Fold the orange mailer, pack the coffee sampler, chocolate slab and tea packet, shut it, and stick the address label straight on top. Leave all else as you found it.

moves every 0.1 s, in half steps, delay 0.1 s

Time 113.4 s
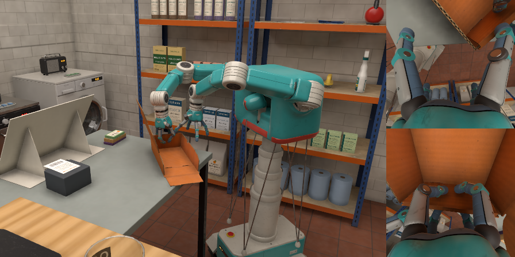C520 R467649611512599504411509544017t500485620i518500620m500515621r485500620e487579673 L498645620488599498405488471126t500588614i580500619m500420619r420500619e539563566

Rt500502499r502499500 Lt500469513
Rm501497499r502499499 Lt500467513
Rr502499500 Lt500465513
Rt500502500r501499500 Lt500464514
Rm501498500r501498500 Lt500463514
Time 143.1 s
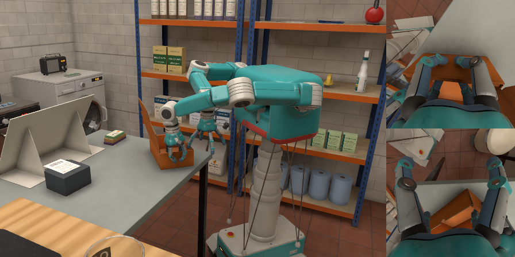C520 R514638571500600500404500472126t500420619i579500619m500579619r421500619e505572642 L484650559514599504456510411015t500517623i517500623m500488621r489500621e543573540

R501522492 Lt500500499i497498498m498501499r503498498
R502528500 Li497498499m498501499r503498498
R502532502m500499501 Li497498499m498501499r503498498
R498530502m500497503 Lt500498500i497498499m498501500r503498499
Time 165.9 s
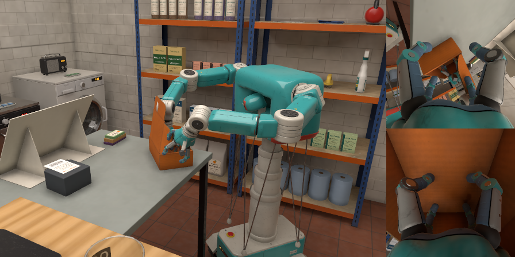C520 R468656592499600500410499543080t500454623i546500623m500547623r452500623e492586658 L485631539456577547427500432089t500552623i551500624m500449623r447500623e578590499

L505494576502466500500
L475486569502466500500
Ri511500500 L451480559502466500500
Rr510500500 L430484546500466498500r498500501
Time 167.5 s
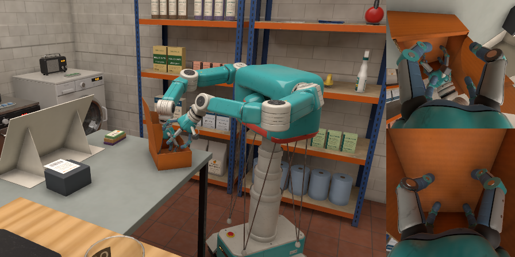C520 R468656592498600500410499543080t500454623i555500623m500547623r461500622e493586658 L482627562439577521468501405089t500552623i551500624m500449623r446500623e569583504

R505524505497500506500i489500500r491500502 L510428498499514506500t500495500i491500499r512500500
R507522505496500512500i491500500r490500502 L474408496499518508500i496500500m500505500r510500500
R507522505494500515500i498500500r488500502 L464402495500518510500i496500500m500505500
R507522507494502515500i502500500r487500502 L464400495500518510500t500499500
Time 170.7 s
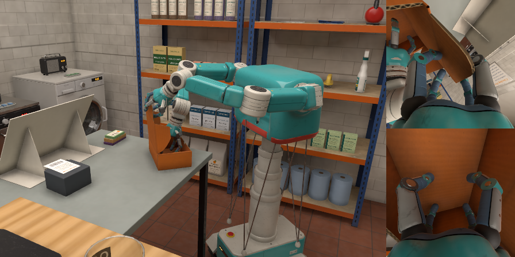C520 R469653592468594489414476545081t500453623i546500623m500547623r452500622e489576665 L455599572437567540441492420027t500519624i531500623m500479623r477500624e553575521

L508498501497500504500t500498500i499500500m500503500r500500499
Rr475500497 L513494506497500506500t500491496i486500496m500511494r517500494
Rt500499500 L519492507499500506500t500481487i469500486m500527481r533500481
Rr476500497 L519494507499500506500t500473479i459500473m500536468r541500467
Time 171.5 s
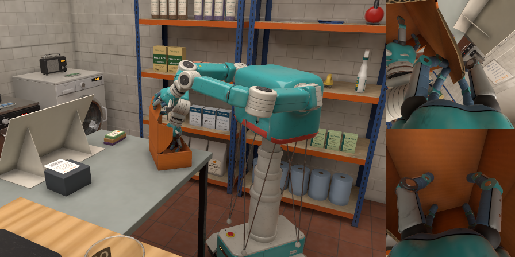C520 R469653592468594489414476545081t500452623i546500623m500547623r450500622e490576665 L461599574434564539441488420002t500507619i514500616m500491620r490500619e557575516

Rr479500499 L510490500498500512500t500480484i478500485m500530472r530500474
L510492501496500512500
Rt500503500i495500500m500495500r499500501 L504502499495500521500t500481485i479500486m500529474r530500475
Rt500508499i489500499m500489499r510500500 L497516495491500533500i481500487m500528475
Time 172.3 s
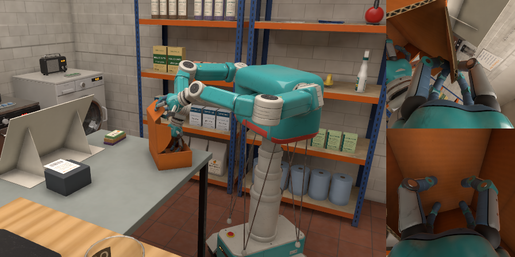C520 R470654592469594488414477545058t500461621i533500621m500533621r464500621e489577665 L461602574417544534448463423001t500507619i509500615m500492619r491500619e561582511

Rt500496502i508500502m500508502r494500502 L454576483493498519500t500484488i490500494m499525479r524500480e489568519
Rt500495502i507500501m500507501r493500502 L466584487496498512500i488500492e493568519
Ri505500501m500505501r492500502 L481576491498498502500e498556514
Rt500494502i504500500m500504500r491500502 L494560497t500482487i487500490m500527477
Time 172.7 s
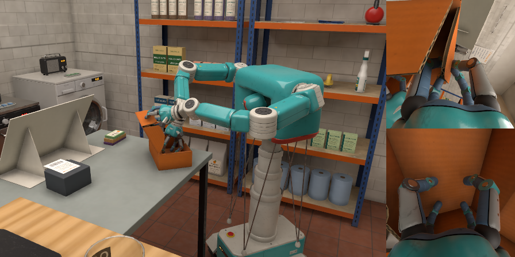C520 R470654592469594487414478545066t500461621i541500623m500540623r465500622e489577666 L450612570409527532458448426005t500509620i509500616m500491621r492500619e559597515

Rm500503500
Ri502500500r491500502 Lt500480486i485500489m500528475r524500480
Rt500494501i502500500m500502500
Rr491500501
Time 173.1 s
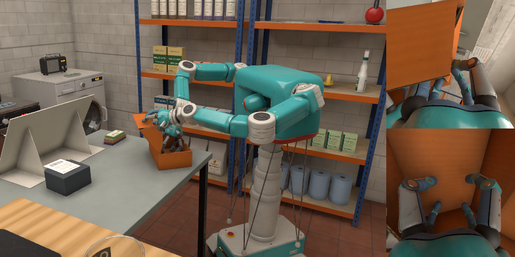C520 R470654592469594487413478545070t500460622i543500623m500543623r464500622e489577666 L449613570409527531459446426005t500510620i510500616m500490621r493500618e559598515

hold
Li486500489r524500481
L516520504506500485500t500484489i489500492m500524480r519500485
Rm500501500 L527494508507500479500t500495497i497500500m500511492r507500496
L533478511508500477500t500513503i514500506m500488501r485500504
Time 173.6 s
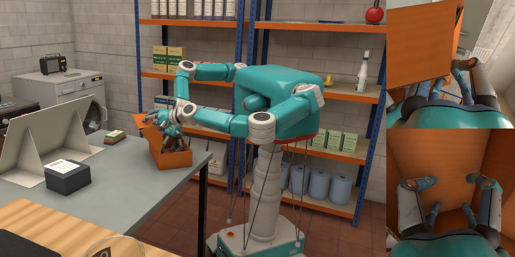C520 R470654593469594488413478545073t500459621i545500623m500545623r462500621e489577666 L450612570409527531459447426005t500509620i509500616m500490621r493500618e559598515

Rr492500502 L531470511508500477500t500518503i517500506m500483502r481500505
L523470508505500481500t500519503i517500505m500480502r478500505e503442490
Ri501500500 L516474504504500486500t500512501i509500502m500489501r488500502
L508482503503500490500t500503501i503500501r496500501
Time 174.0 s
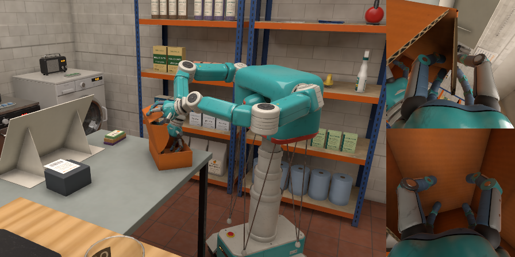C520 R470654593469594488413478545073t500459621i545500623m500545623r462500621e489577666 L457606572413538532452456424035t500525623i524500622m500477623r477500623e560587512

L504488503503500492500t500498500m500500501
L514484504m500501500r501500500
L531474509501500496500m500501500
L554464518
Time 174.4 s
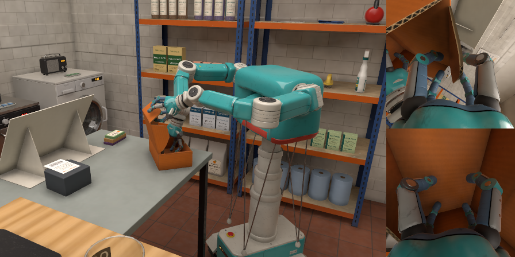C520 R470654593469594488413478545073t500459621i545500623m500545623r462500621e489577666 L460602573415542533450460423041t500527623i527500623m500473623r473500623e562582510

L573454525e525476480
L558466519e520478485
L525484508
hold
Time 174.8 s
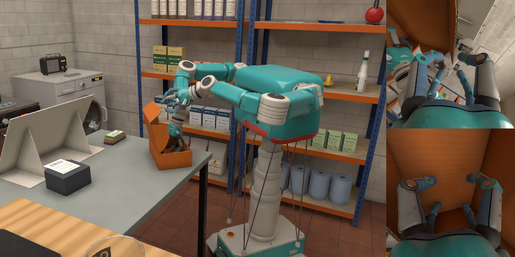C520 R470654593469594488413478545073t500459621i545500623m500545623r462500622e489576666 L472594577415542533450460423040t500527623i527500623m500473623r473500623e566578507

hold
hold
hold
R498502500505502495500t500494502i501500500m500501500r491500502 L514500486495502493500t500506500i506500500m500494500r494500500
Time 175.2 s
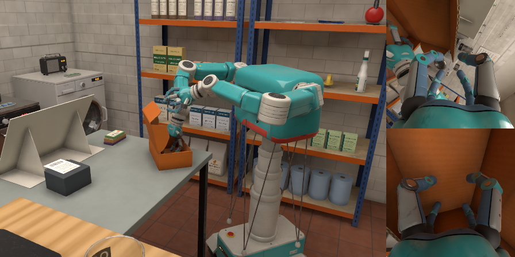C520 R470654593469594488413478545073t500459621i545500623m500545623r462500622e489576666 L473594577416542533450461423040t500527623i527500623m500473623r473500623e566578507

R499486494508504485500t500486504i509500502m500509502r483500504 L534502473488504486500t500514500i515500500m500486500r486500500
R509482481509502483500t500479503i521500501m500521501r473500502 L548502465485506482500t500521500i522500500m500478500r478500500
R516484474506500487500t500474499i526500499m500526499r472500499 L554498466483506479500t500525500i526500500m500474500r474500500
R514492474504500488500r480500497 L556500462481506477500t500521500i522500500m500478500r478500500
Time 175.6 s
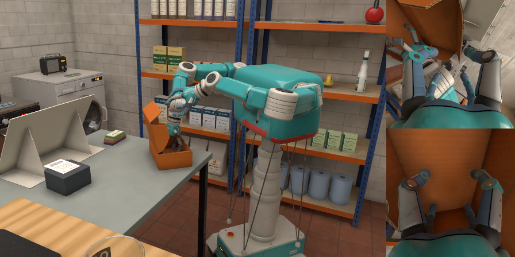C520 R471652590480598493412485545105t500441625i559500625m500559625r441500625e490577663 L480595571422554531444460428073t500544623i543500624m500457624r457500624e571573503

R510498475503502490500 L557502460481506477500i514500499
R509498477503500492500t500496499 L554504462483506477500r494500499
R511498479503498494500t500499499 L554502464483504479500e534470491
R508498487501496496500 L552502465483504479500e534472491
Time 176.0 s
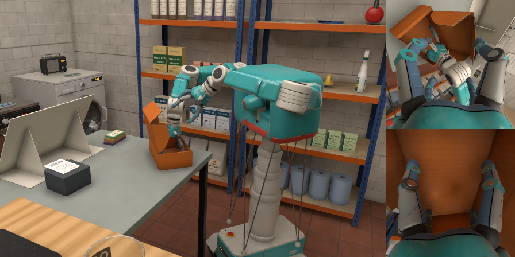C520 R473652585487599496411490545126t500425623i573500623m500573623r427500623e493580656 L492597562433570526434461436107t500561623i560500623m500440624r440500624e579566500

R505498493500492498500 L552502465483506479500
R503498496502488500500 L552502463483506479500
R502500500502486500500 L552502463483506479500
R500498502502486500500 L550502465483504479500
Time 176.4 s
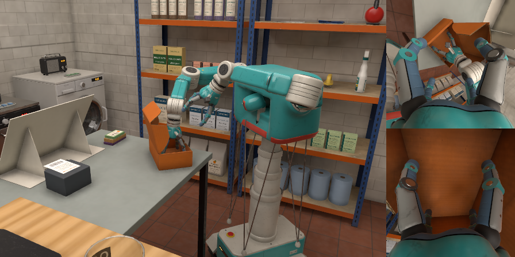C520 R474652583489599496408491537126t500426622i573500623m500573623r426500623e495582654 L505598553447583518425464444108t500561623i561500623m500440624r439500623e588560497

R500498502502486500500 L549502467483504479500
R502498500502484500500 L552502465483506479500
R502498500500484502500 L549502467483506479500
R497496504500480502500 L532500478486512486500
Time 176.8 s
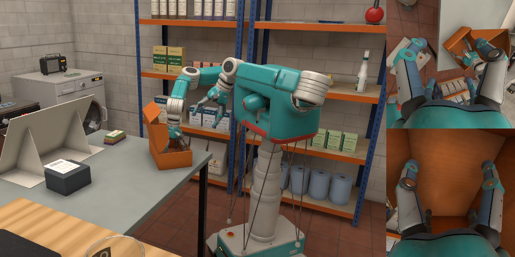C520 R474652583489599496404490528126t500426622i573500623m500573623r426500622e495582654 L514599546459591510419469451108t500561623i561500623m500440624r439500623e591558497

R493496507500474500500 L513500492489518492500
R491498507500470500500 L505500497490522497500
R491498507500470500500e495498507 L505498497492522499500
R491498509500470500500 L507498497492522499500
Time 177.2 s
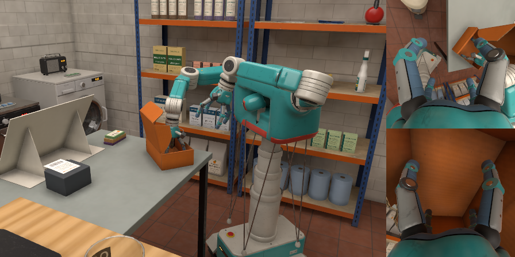C520 R472652584489599494401490509126t500426622i573500623m500573623r426500622e494582656 L517599544465594507411470465108t500561623i561500623m500440624r439500623e592557496

R491496509500470500500m500502499 L507498497492522497500
R493498507500470500500 L504498499492522497500
R491496507500470500500 L504500499490522497500
R491496509500468500500t500499500 L507500497488526496500
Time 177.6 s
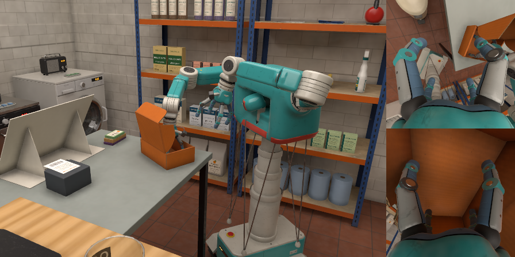C520 R470652586491599492401490486126t500427622i573500623m500573623r426500622e492582658 L518599543468595507406470482108t500561623i561500623m500440624r439500623e592558496

R488498510500466502500 L507498497488528496500e500494502
R488498510500466502500 L507498497490530497500
R488498510500466500500 L507498497488530496500
R488496510500466500500 L507500497488530496500
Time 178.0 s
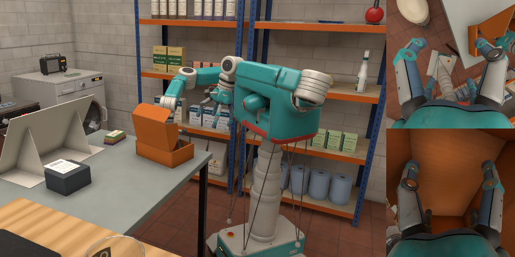C520 R467652588492599490408489462126t500426623i573500623m500573623r426500622e491583661 L520600542472596505404472505108t500561623i561500623m500440624r439500623e592557497

R486498510500464500500 L507498497488528496500
R487498508500464500500 L509498497488528496500
R489498508500466500500m500501500e498502502 L509498495488530498500
R488496510500466500500e497498504 L507500497488530498500
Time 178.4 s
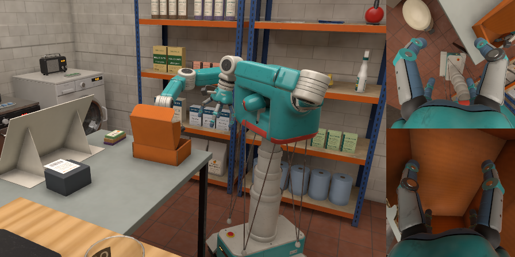C520 R464652590496599489421490440126t500426623i573500623m500574623r426500622e490585663 L521600541476597502407476528108t500561623i561500623m500440624r439500623e591557497

R486496510500466500500 L507500497488530496500
R486496510500466500500 L507498497488530496500
R489498508500464502500 L507498497488528496500
R489496508500464502500 L509500497488528496500
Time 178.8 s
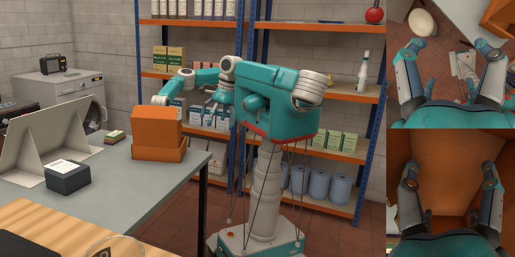C520 R461652592499599488439490422126t500426623i573500623m500574623r426500622e490585664 L522601540478598499415482550108t500561623i561500623m500440624r439500623e590557497

R488498510500464500500 L509500497488530496500
R486498510500466500500 L507498497488530496500
R487498508500466500500 L507498497488530496500
R487496508500464500500 L507498497488530496500
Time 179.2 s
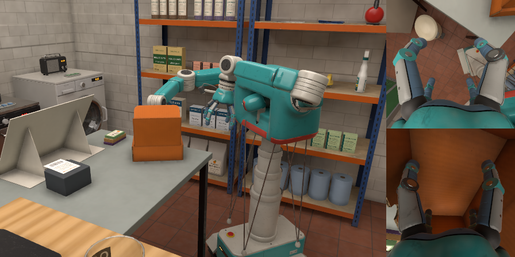C520 R458652594502599488461489408126t500426623i573500623m500573623r426500622e490587664 L523601539481598495428489568108t500561623i561500623m500440624r439500623e589558497

R489496508500468500500 L507500497490526497500
R495496505500490500500 L506500499494516497500
R500498502500514498500 L504498501
R502498502502524498500
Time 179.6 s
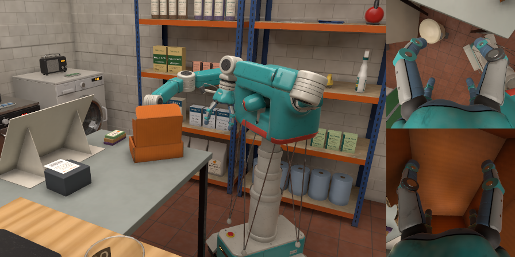C520 R456652595504599488472490405126t500426623i573500623m500574623r426500622e490588663 L524601539482598492439495579108t500561623i561500623m500440624r439500623e589558497

R502492502502524498500
R502462500500520498500e497472504
R500432500500514498500
R499422504500510498500
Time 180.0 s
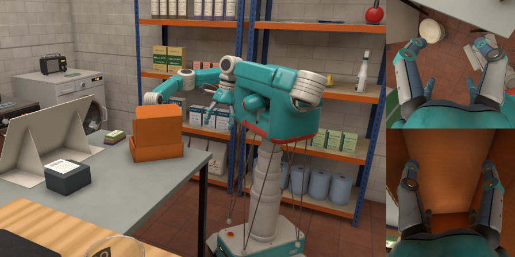C520 R456647595504599488459491409126t500426623i573500623m500574623r426500622e490586664 L524601539482598492439495579108t500561623i561500623m500440624r439500623e589558498

R498430514500508498500t500505500i495500500m500494500r503500500 L502498500
R485444546500506500500t500512500i488500500m500488500r511500500
R474456579500508500500t500509501i494500501m500494501r506500501
R472450591501520496500t500510502i486500503m500486503r517500503
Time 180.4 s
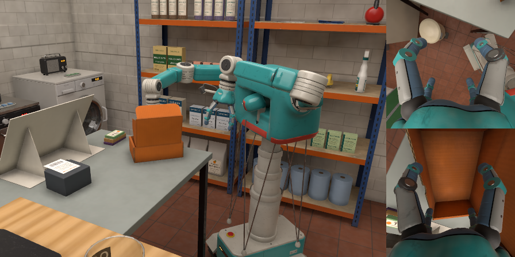C520 R454634602504599489454491412118t500434623i565500624m500565623r434500623e488578669 L524601538482598493439495579108t500561623i561500623m500440624r439500623e589558498

R477440584501532492500t500499500i498500500m500497500r503500500e489462573
R490446563502540488500t500506499i492500499m500491499r510500499
R503462545500544484500t500507499i494500498m500494498r507500498
R513474534499548478500t500509500i492500499m500492499r509500499
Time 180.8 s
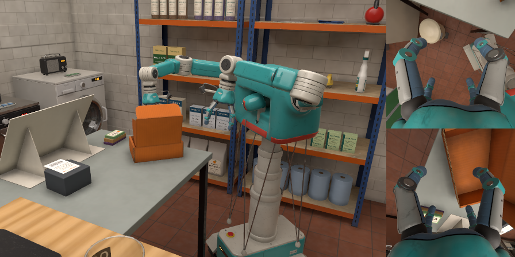C520 R451623618507599488433496426103t500440623i557500624m500557624r444500624e485571685 L524601539482598492439495579108t500561623i561500623m500440624r439500623e589558497

R520480529500552474500t500508500i490500500m500490500r511500500
R524482526498554471500t500507500i489500500m500488500r512500500
R529484525499556469500t500507500i489500500m500488500r512500500
R531486525497558467500t500507500i490500500m500495500r505500500e501496549
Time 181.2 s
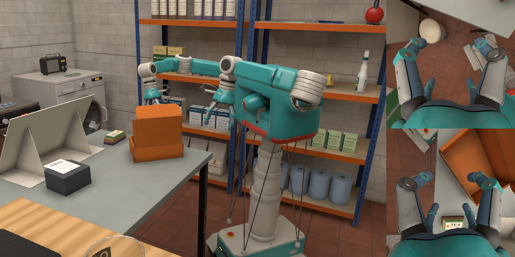C520 R455620623520596481410510457081t500451623i546500624m500545623r456500623e485570693 L524601539482598493439495579108t500561623i561500623m500440624r439500623e589558497

R529488525497560467500t500507500i495500500m500495500r504500500
R529486525497560469500t500507500i496500500m500496500
R531488525499558469500
R531488525499558467500i495500499m500496499r504500499
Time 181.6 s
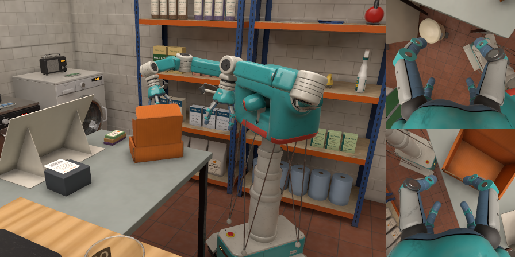C520 R461617628531589466405532498066t500459623i539500624m500539623r461500623e485570705 L524601539482598493439495579108t500561623i561500623m500440624r439500623e589558498

R531486523497560467500t500510498i485500496m500485496r515500497
R531486525497560469500t500502500i501500500m500501500r500500501
R533486525497558469500m500504501r496500501e524488568
R533488525497558467500
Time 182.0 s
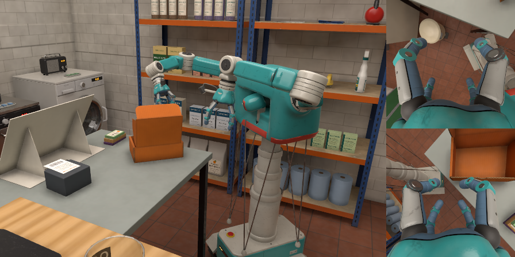C520 R468615633532581450423553535055t500465623i532500622m500533622r467500623e488570719 L524601539482598493439495579108t500561623i561500623m500440624r439500623e589558497

R531488523499554469500i503500500r497500500
R520492515499534480500
R507494505
hold
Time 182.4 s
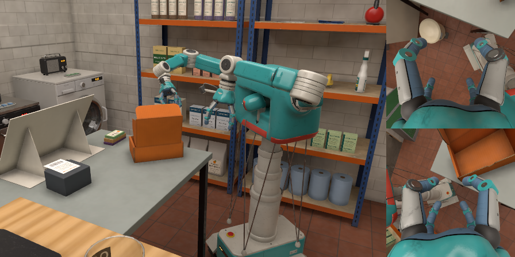C520 R473613636529574439448565555062t500463623i537500623m500537623r463500623e494568731 L524601539482598492439495579108t500561623i561500623m500440624r439500623e589558497

hold
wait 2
L504496501
R504496503 L506494501
hold
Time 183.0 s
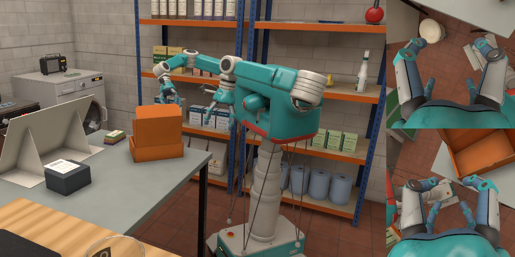C520 R473613636529574439448565555062t500463623i537500623m500538623r463500623e494568731 L524601539482598492439495579108t500561623i561500623m500440624r439500623e589558497

hold
R502496500
hold
R502496500 L502496502
R502488500e500504502 L502488502e498496500
R502474500e499502504 L502476502e496492499
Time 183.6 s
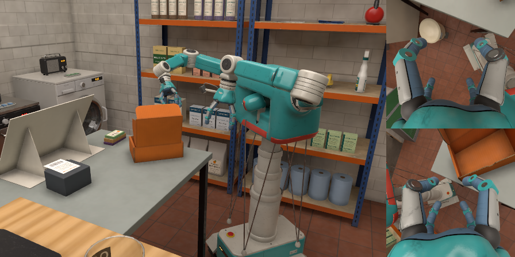C520 R473613636529574439448565555062t500463623i537500623m500538623r463500623e494568731 L525601539482598492439495579108t500561623i561500623m500440624r439500623e589557497

R502462500e499496504 L502462500e496486497
R502452500e500488502 L504452501e494480499
R502446500e500482502 L502446500e494474499
R502448500e500478500 L502448500e496470501
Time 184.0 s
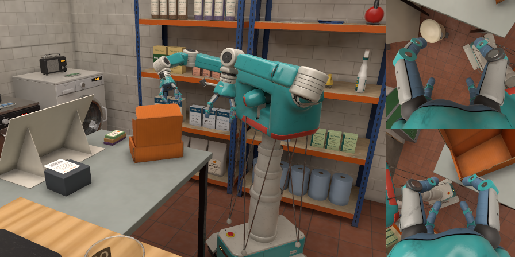C520 R473605636529574439448565555062t500463623i537500623m500538623r463500623e494566732 L525593539482598492439495579108t500561623i561500623m500440624r439500623e588554497

R502456500e500478500 L502456500e498472500
R502460500e500478500 L502460500e498472500
R502460500e500476500 L500458500e498470500
R502458500e500476500 L502458502e496470501
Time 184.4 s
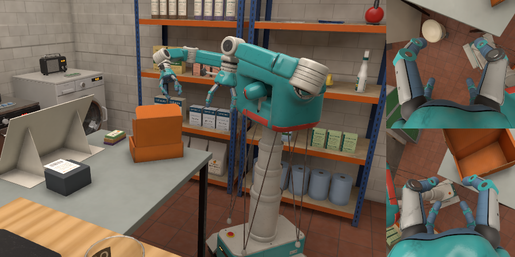C520 R473596636529574439448565555062t500463623i537500623m500538623r463500623e494562731 L525584539482598492439495579108t500561623i561500623m500440624r439500623e588548497

R502458502e500476500 L502460502e498470500
R502458502e500474500 L502458500e498468500
R502456500e500474498 L502456500e498468500
R502458498e500476498 L502458500e496470499
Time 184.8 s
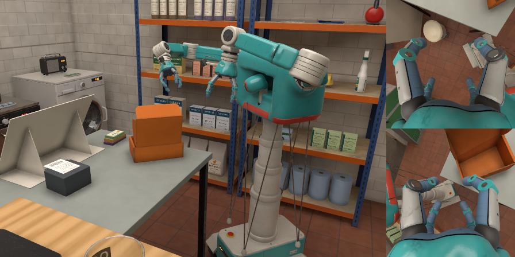C520 R473586636529574439448565555062t500463623i537500623m500538623r463500623e494554731 L525574539482598492439495579108t500561623i561500623m500440624r439500623e587539498

R502460500e500480498 L502460500e496472499
R500466500e500482498 L500468502e496474499
R502480500e500498498 L502480502e496488499
Re499508496 L502492500
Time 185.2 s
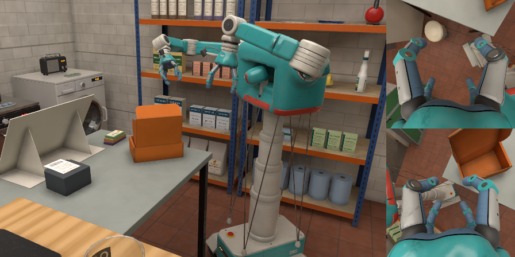C520 R473579636529574439448565555062t500463623i537500623m500538623r463500623e494551730 L525567539482598492439495579108t500561623i561500623m500440624r439500623e586534497

R502498500
hold
hold
hold
B499500496
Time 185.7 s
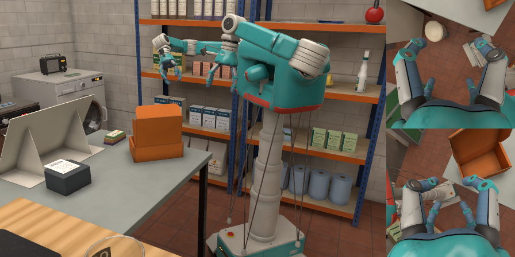C520 R473579636529574439448565555062t500463623i537500623m500538623r463500623e494552730 L525567539482598492439495579108t500561623i561500623m500440624r439500623e586535497

B496500487
B493500476
R505494505 B490500466
L503496505 B487499457
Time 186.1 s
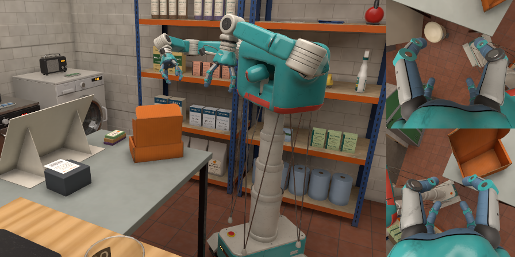C520 R475579640527574438450565557062t500463623i537500623m500538623r463500623e499552734 L523567541482598493442495581108t500561623i561500623m500440624r439500623e583535498

R502498502 B485498447
B483496437
R500498502 B481495427
L500496502500502500500 B479494417
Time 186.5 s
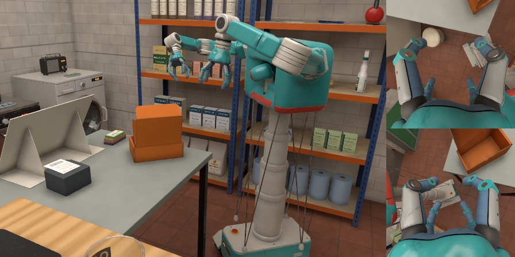C520 R483579657519574436457565562062t500463623i537500623m500538623r463500623e518552746 L519567553481598495452495588108t500561623i561500623m500440624r439500623e573535502

R502496502500502500500 B478493406
B476492396
L498498502 B475491391
B475488391
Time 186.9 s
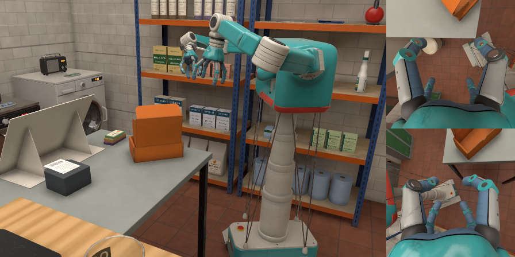C520 R498579680506574433470565570062t500463623i537500623m500538623r463500623e549552761 L513566571481598499470495595108t500561623i561500623m500440624r439500623e557535511

B475486392
R500498500 B475484393
B476482396
B477479402
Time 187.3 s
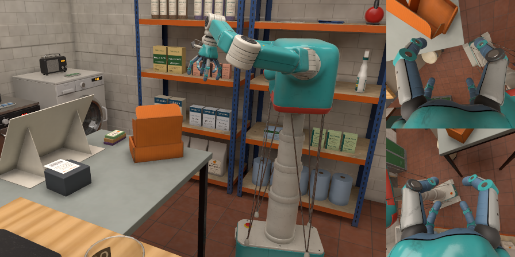C520 R520579703490574434487565575062t500463623i537500623m500538623r463500623e589552770 L509566594481598503493495600108t500561623i561500623m500440624r439500623e538535525

B478477407
B479475414
B481473422
B484471431
